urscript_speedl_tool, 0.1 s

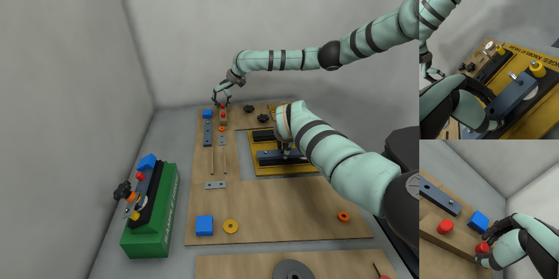R 2 456 836, 0 100 0, -96 0 27, 23, tips 13 21 104, 20 57 105, 6 57 105. L 173 462 515, 1 100 0, -2 0 -100, 26, tips 12 -18 105, 20 -56 105, 6 -56 106. Base. Camera 501, -7 60 79, 99 11 0

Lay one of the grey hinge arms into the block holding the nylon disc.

speedl(in_tool([0.000, 0.000, 0.000, 0.00, 0.00, 0.00]), a=5) # right
rq_move(207) # right
set_thumb([0.001, 0.020, 0.000]) # right
set_index([0.000, -0.023, 0.000]) # right
set_middle([0.000, -0.018, 0.000]) # right
speedl(in_tool([0.000, 0.000, 0.000, 0.00, 0.00, 0.00]), a=5) # left
rq_move(169) # left
set_thumb([0.000, 0.000, 0.000]) # left
set_index([0.002, -0.009, 0.001]) # left
set_middle([0.000, -0.009, 0.001]) # left
set_base([0.000, 0.000, 0.00])
